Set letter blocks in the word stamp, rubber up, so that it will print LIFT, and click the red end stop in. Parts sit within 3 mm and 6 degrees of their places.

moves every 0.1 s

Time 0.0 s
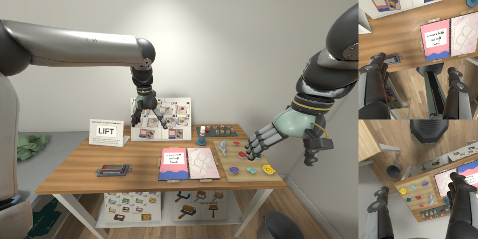C532 R570567310499600500404499526126t500425645i523574647m500574647r477574647e609496246 L465577366500600500597500474126t500576645i523426647m500426647r477426647e419500306 E515531

R500499499t500501500i500499500m500499500r500499500 L500499499
Rt500497497i500497500m500497500r500497500
Rt500510503i500490503m500483505
Rt500518506i500489503m500483505r500496500
Rt500521506i500489502m500483504r500495500
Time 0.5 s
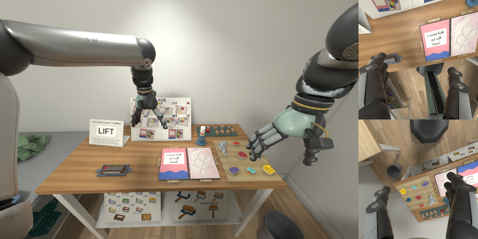C532 R570567310499600500404499526113t500431647i523566649m500562650r477570647e609496246 L465577366500600500597500474126t500576645i523426647m500426647r477426647e419500306 E515531

Rt500517504m500482502r500495500
Rt500511502i500494500m500486501r500494500
Rt500509501i500494500m500488500r500494500
Rt500508500i500494500m500491499r500493500
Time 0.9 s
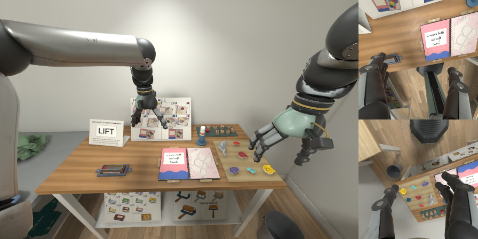C532 R570567310499600500404499526082t500446651i523558649m500546652r477564647e609496246 L465577366500600500597500474126t500576645i523426647m500426647r477426647e419500306 E515531

Rt500508500i500494500m500492499r500493500
Rt500507499i500494499m500493498r500494499
Rt500508498i500495499m500493498r500494499
Rt500509498i500495499m500494498r500496500
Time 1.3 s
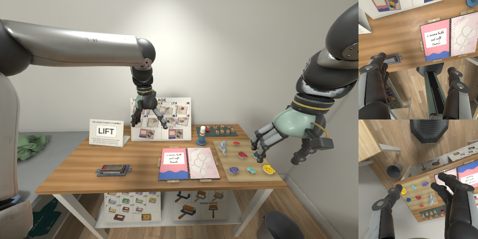C532 R570567310499600500404499526063t500454651i523550649m500536651r477555647e609496246 L465577366500600500597500474126t500576645i523426647m500426647r477426647e419500306 E515531

Rt500510498i500495499m500494498
Rt500511497i500494499m500494498
Rt500511496i500495498m500495497
R500499497i500496499
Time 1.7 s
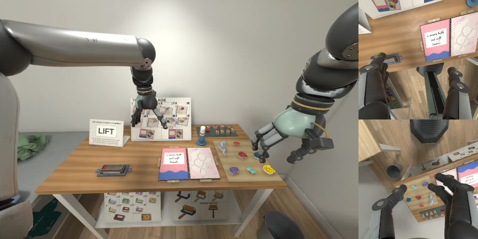C532 R570567310499600500404499526043t500467647i523543647m500528648r477552647e609496246 L465577366500600500597500474126t500576645i523426647m500426647r477426647e419500306 E515531

Rm500499499
Rt500502499
hold
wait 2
B500499504
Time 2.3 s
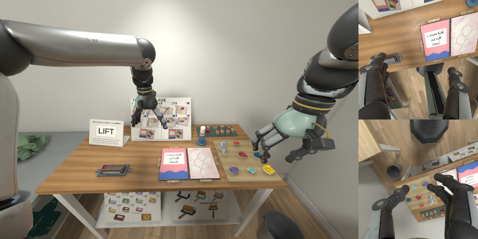C532 R570567310499600500404499526037t500472645i523541647m500527646r477552647e609496246 L465577366500600500597500474126t500576645i523426647m500426647r477426647e419500306 E515531

B500498510
B500497517
B499495524
B499493531
